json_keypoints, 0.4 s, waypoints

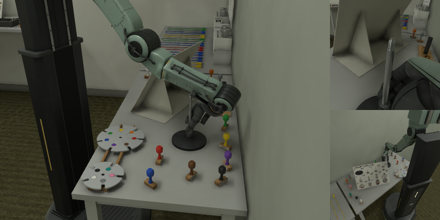R 488 88 78, -47 -16 -87, -33 94 0, 28, tips 19 32 149, 30 79 150, 8 80 150, -13 49 80. Base. Camera 956 -895 728, -45 76 -47, 86 51 0
{"arm": {"points": [544.4, 107.4, 181.7, 496.0, 65.2, 77.6, 479.9, 110.8, 77.8], "thumb": [19.4, 32.2, 149.0], "index": [30.4, 79.4, 150.0], "middle": [8.4, 79.9, 149.5], "ring": [-13.2, 48.7, 79.5]}, "base": [0.0, 0.0, 0.000]}

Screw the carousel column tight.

{"arm": {"points": [541.9, 117.5, 183.1, 499.9, 67.4, 79.6, 477.3, 110.1, 79.3], "index": [31.3, 79.0, 150.0], "middle": [8.4, 79.1, 149.5], "ring": [-13.3, 48.5, 79.1]}}
